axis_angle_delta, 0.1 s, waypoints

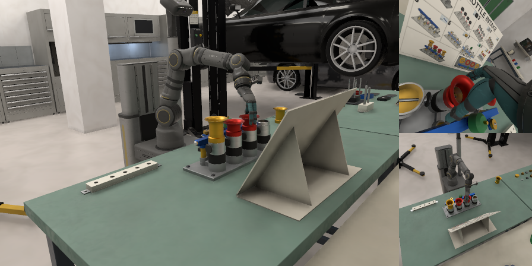R 539 -15 150, -1 0 -100, 77 -64 0, 81, tips 13 -11 103, 18 90 104, 3 89 105. Base. Camera 1188 -921 419, -68 68 -28, 71 70 -4

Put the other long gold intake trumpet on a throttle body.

position: 0.0 0.1 2.3; rotation: -0.11 -0.48 0.87 0.9; thumb: 0.0 0.0 0.0; index: 0.0 0.0 0.0; middle: 0.0 -0.1 0.0
base: -0.1 0.0 0.0
